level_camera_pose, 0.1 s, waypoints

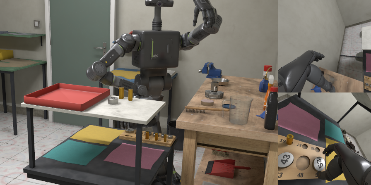R -34 702 1924, 0 100 0, -65 0 -76, 60, tips 15 9 124, 24 84 125, 6 84 126, -10 40 66, -22 39 60. L 326 87 1804, 0 100 1, -41 0 91, 96, tips 15 12 123, 21 -106 124, 4 -106 125, -13 -107 122, -28 -104 102. Base. Camera 767, 1 25 97, 100 -3 0
R492676731500600500435500424060t500500500i500500500m500500500r500500500l500500500 L582522701500600501459500591096t500500500i500500500m500500500r500500500l500500500 B500500500

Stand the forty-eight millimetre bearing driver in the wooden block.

R491664725500600500435500424061 L581522701500600500459500591096
